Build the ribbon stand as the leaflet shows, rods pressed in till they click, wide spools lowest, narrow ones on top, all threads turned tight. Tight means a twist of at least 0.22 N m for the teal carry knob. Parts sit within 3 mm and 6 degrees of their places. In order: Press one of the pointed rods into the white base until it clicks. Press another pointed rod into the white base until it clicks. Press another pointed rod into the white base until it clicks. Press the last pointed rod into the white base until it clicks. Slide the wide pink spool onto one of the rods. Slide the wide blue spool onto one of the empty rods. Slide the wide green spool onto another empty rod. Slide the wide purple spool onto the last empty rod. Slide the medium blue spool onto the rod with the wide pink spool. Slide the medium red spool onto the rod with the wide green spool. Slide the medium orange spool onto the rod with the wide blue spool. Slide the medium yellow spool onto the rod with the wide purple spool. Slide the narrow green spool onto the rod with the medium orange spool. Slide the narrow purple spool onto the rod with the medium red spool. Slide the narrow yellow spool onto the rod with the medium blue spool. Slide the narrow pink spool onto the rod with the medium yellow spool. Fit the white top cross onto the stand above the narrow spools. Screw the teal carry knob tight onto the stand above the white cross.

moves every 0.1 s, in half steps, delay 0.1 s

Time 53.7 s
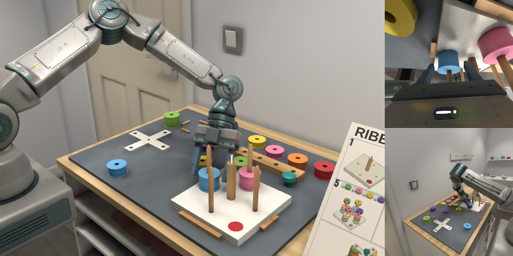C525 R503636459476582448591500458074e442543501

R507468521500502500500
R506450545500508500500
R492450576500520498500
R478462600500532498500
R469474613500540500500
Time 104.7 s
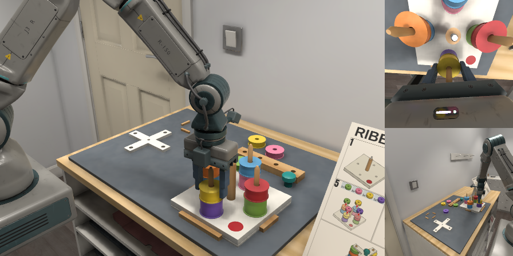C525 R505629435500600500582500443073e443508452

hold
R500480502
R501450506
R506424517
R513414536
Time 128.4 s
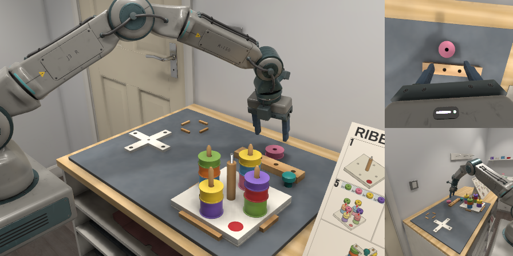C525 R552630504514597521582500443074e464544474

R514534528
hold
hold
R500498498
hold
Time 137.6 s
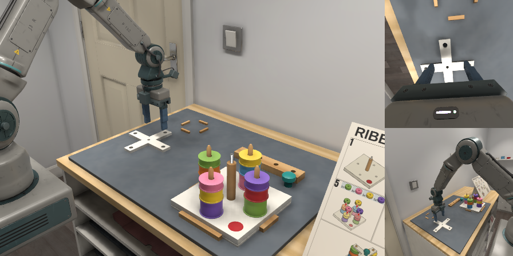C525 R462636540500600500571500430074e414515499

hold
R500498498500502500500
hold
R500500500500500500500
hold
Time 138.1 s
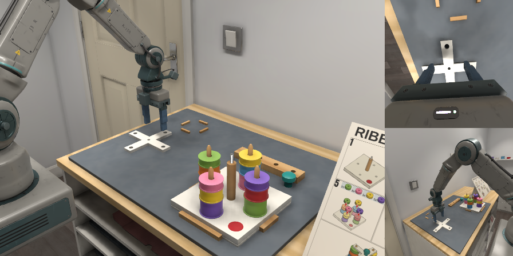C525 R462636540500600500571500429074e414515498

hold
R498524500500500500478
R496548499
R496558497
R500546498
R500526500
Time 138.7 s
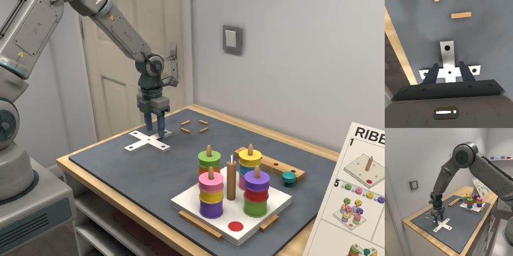C525 R462645540500600500571500429052e417520502

hold
R500500500
hold
hold
R500500500500500500460
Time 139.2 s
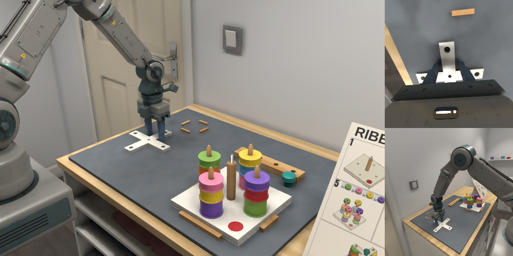C525 R462647540500600500571500429052e417521502

R500500500500500500460
R500500500500500500460
R500500500500500500490
R503484496500500500490
R508454489500500500490
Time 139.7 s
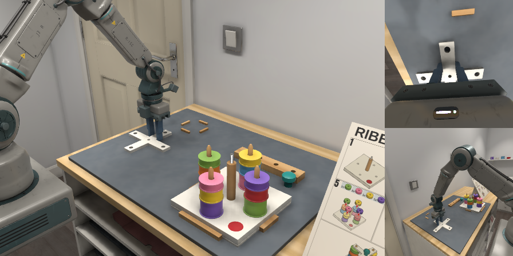C525 R462647540500600500571500429031e417521502

R520428470e484458466
R535418448
R548422432
R555428421
R558438415
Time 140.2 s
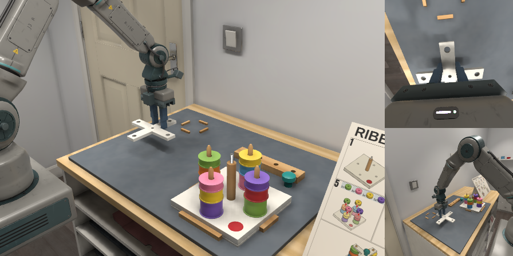C525 R469629529500600500571500430031e416509490

R558444413
R560448411
R563452410
R563456410
R563458408
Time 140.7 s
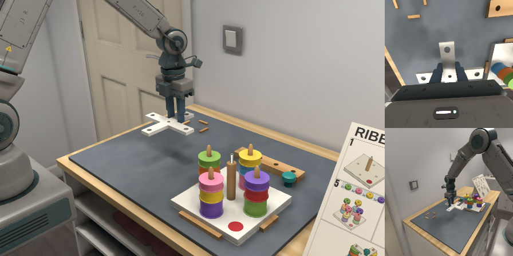C525 R485616507500600500571500430031e421503476

R563460408
R565462406
R565466406
R565470406498500500500
R565474406
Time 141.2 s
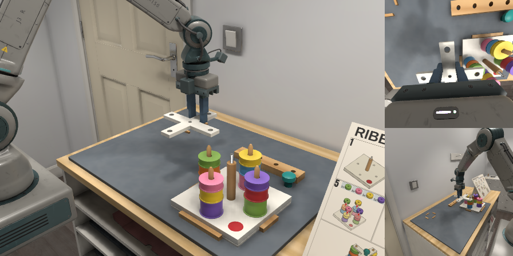C525 R501606484500600501571500430031e428502467

R568478404e541514477
R568486402
R566494404
R555508419
R540522443
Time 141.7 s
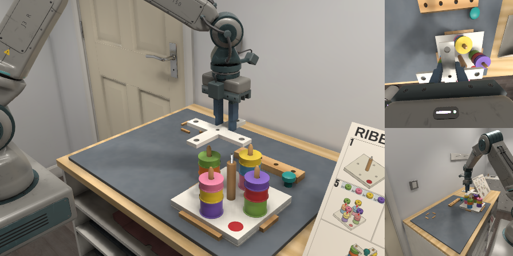C525 R518603460500600500571500430031e439506460

R522526469
R512518485500500500500
R505508493
hold
hold
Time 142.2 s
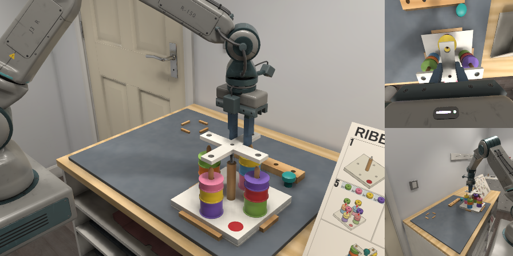C525 R523607453500600500571500430031e443509458

hold
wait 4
R500502500
R500506500
R498512500
R498512500
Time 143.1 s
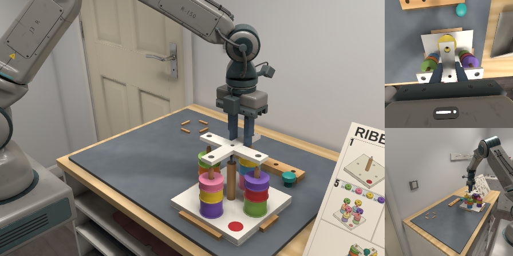C525 R523608454500600500571500430031e443509459

R498512500
R500510500
R500512498
R500512498
R500512500
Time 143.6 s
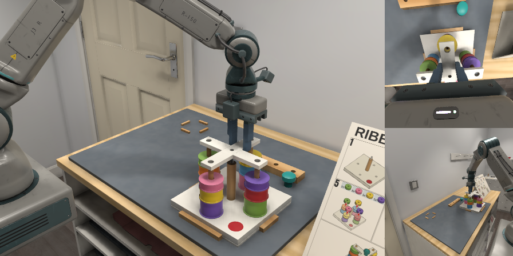C525 R522611453500600500571500430031e444510459

R500512502
R500512500
R500512500
R500512500
R500512500
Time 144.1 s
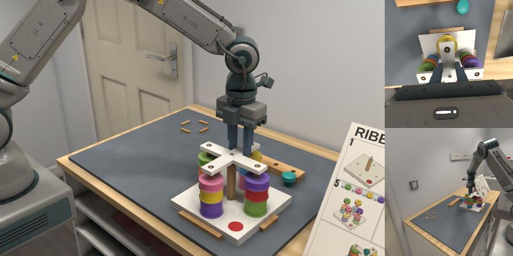C525 R522614453500600500571500430031e446511459

R500512500
R500510500
hold
hold
R498502500500500500525
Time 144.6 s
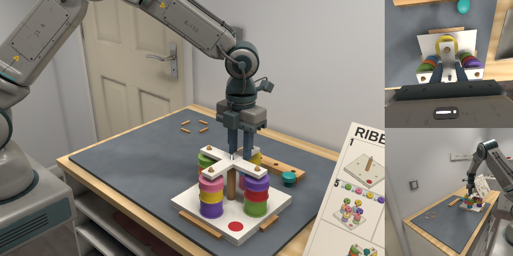C525 R522616453500600500571500430031e446512459

hold
hold
hold
R506490503500498500500
R515466506500494500500
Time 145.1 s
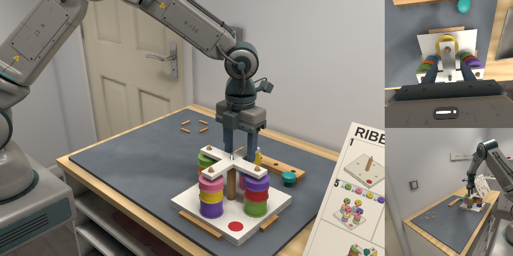C525 R522616453500600500571500430056e446512459

R536450515500490500500
R565456527500486500500
R588482538500482500500
R599512542498480500500
R595534541498480500500
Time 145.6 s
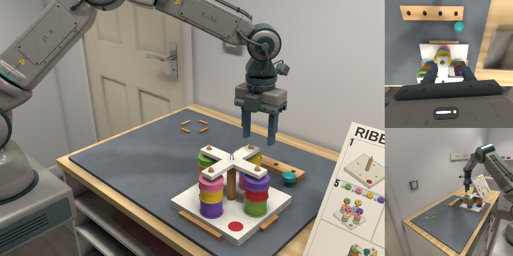C525 R539609460500600500580500440056e455521460

R584556538500480500500
R572574532500480500500
R555588524500480500500
R538590517500482500500
R521580509500486498500
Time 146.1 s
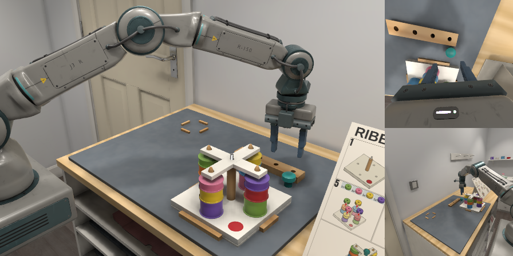C525 R555627468499600499589501454056e470546460

R510558503500490498500
R504528501
R502508500
hold
hold
hold
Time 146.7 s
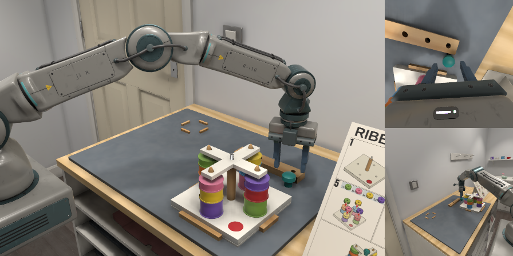C525 R556635468500600500591500458056e472551460

R500520500
R500538500e503520508
R500546500
R502536500
R500522500
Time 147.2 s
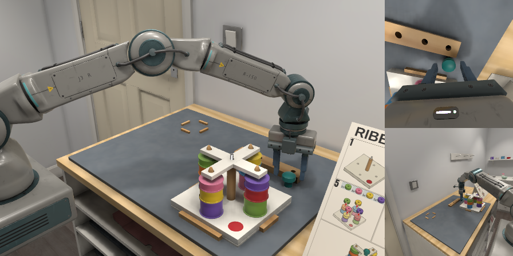C525 R556643468500600500591500458056e473555461

hold
hold
hold
hold
R500500500500500500460
R500500500500500500460
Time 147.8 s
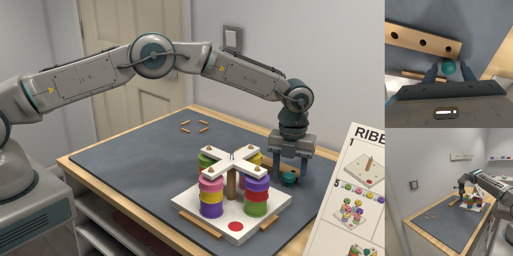C525 R556644468500600500591500458051e473556461

R500500500500500500460
R500500500500500500490
R500484500500496500490
R498456498500488500490
R496428497500478500500
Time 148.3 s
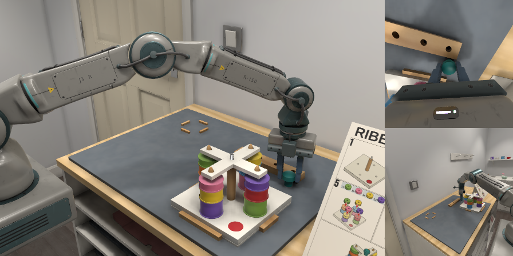C525 R556641468500600500592500461035e473554461

R491414495500468500500
R487414494500464502500
R483420492500462502500
R479426489500462502500
R474430486500462502500
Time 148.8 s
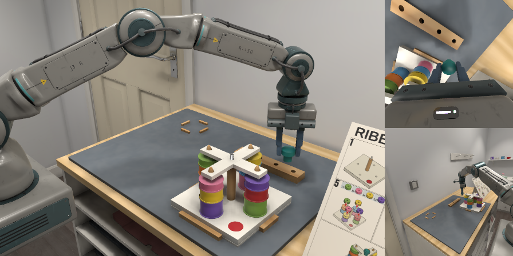C525 R553620466500600500600500491035e468540458

R468434484500462500500
R462438481500462500500
R456444480500462502500
R453450477500462502500
R449458473500462502500
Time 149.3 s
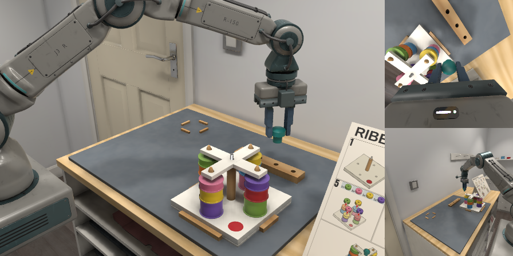C525 R544605462500600500597500524035e458523454

R444464470500462502500
R440472468500462502500
R436478467500462502500e446444481
R430490464500462502500e446448481
R426500464500462500500
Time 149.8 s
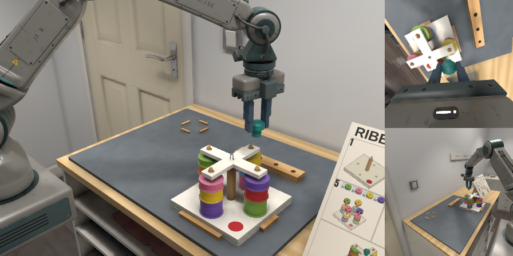C525 R528599454500600500584500555035e445509449

R434514467500466500500
R451522475500474502500
R472526486500482502500
R487518494
R494508497500496500500
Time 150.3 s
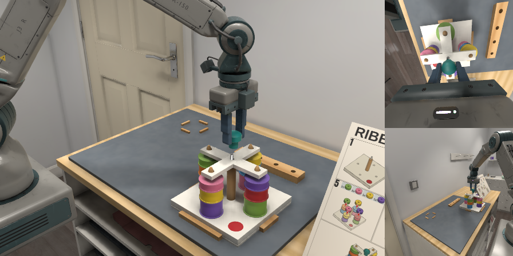C525 R517603448500600500571500571035e439503445

hold
R500500500
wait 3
R500508500
R500514502
R500520502
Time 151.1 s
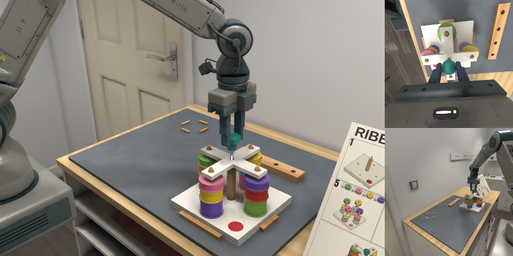C525 R517604448500600500570500571035e439503445

R500520502
R500520502
R500518500
R500512500
hold
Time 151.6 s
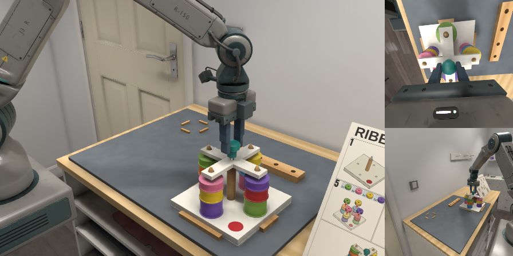C525 R517609448500600500570500571035e441505445

R502502502
hold
hold
R502502502500544500500
R502502502502588498500
R502502502502612498500
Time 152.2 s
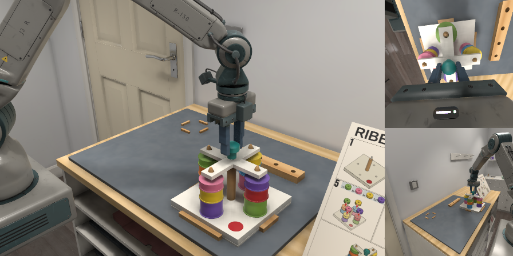C525 R517609448500600500582500557035e441505447

R502502502500614498500
R502502502500614498500e499506536
R502502502501616496500
R502502502501616496500
R502502502501614496500
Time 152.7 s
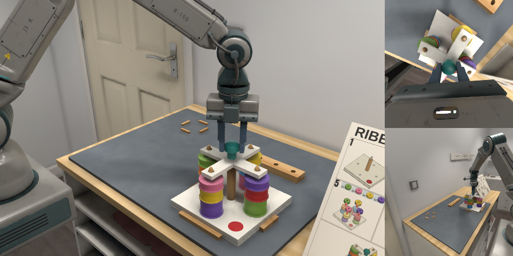C525 R517609448499600500593501463035e441506455

R502502502501614496500
R502502502499616496500
R502502502499616496500e496512542
R502502502499614496500
R502502502498614498500
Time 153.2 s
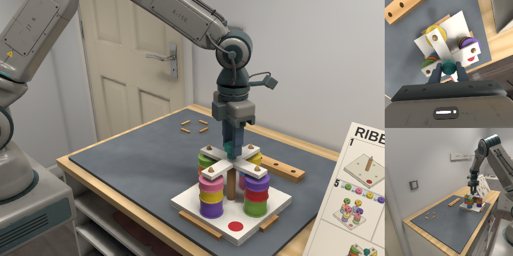C525 R517609448500600501520501402035e441509463

R502500502498614498500
R502500502498616498500
R502500502498616498500e500522544
R502500502498616498500
R500500502498614498500
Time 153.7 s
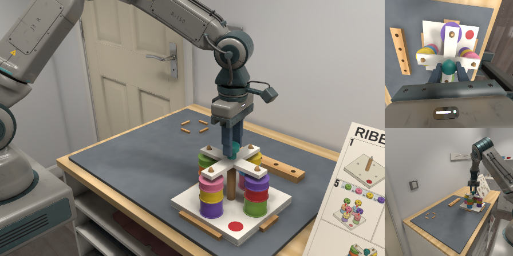C525 R517610448500600500429500429035e441513473

R500500502500614498500
R500500502500614498500
R500500502500616498500e504530543
R500500502500616498500
R499500504500614498500
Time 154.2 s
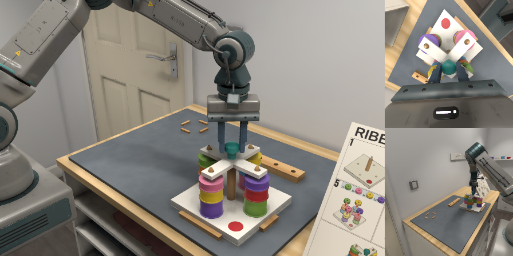C525 R517610448500600500402500521035e442520482

R499500504500614498500
R499500504498614498500
R499500504498614498500
R499500504498614498500e503538535
R499500504498608498500
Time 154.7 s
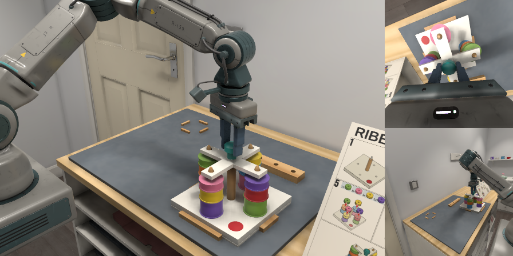C525 R517610448499600501463499593035e443528489

R499500504498570498500
hold
R499498504498504500500
hold
hold
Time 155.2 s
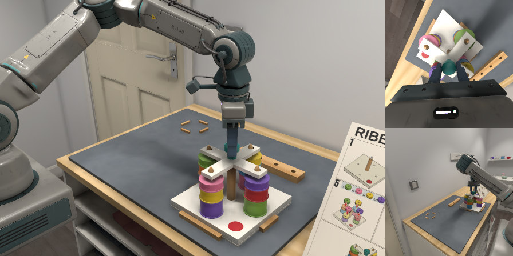C525 R517610448500600501504499600035e443531492

R500500500500500500500
hold
hold
R500500502
R500500500500500500500
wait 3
R500500500500500500511
hold
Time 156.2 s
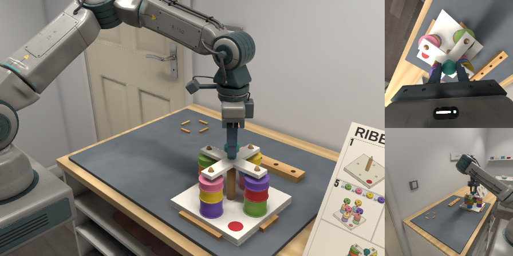C525 R517610448500600501505499600043e443531492

hold
hold
R500500500498488500500
R500498502498450500500
R501496504500414500500
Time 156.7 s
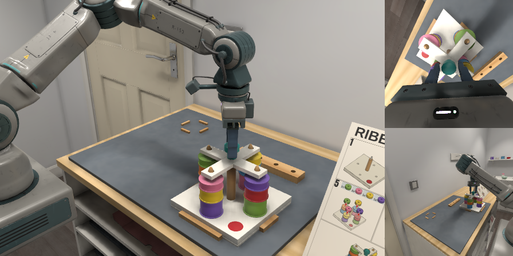C525 R517610448500600500492500600046e443530491

R502496500500394500500e495468475
R500498498500390500500
R500500500500388502500
R500500500500388502500
R500500498500390500500e496474469
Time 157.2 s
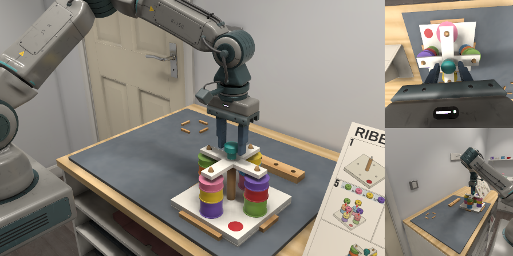C525 R517609448500600500414500552046e442521484

R500500500500390500500
R500500500500390502500
R500500500500388502500
R500500498500390500500
R500500500500390500500
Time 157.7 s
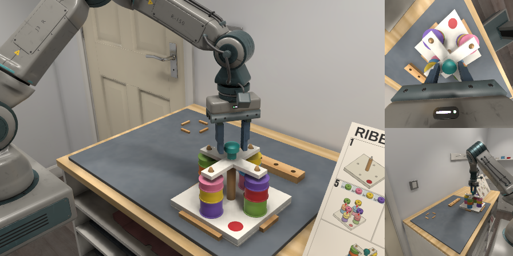C525 R517610448500600500409500459046e441514475

R500498500500390502500e498482467
R502500500500388502500
R500500500500390502500
R500500500500390500500
R500500500500390502500
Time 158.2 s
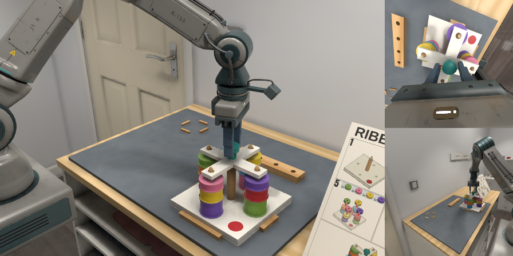C525 R517610448501600500481500402046e440510466

R500500500500388502500
R500500500500390502500e500488472
R500500500500390500500
R500500500500390502500
R500500500500388502500
